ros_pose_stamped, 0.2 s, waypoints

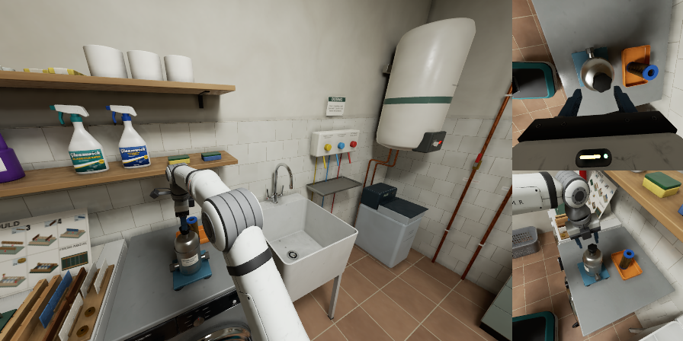R 664 269 288, 14 6 -99, 98 12 15, 60. Camera 14 127 721, 91 -23 -33, -25 -97 0
pose: {position: {x: 0.6643, y: 0.2687, z: 0.2880}, orientation: {x: 0.661, y: 0.746, z: 0.072, w: 0.033}}
gripper: {position: 0.0604}

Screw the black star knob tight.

pose: {position: {x: 0.6467, y: 0.2606, z: 0.2945}, orientation: {x: 0.655, y: 0.740, z: 0.142, w: 0.065}}
gripper: {position: 0.0804}
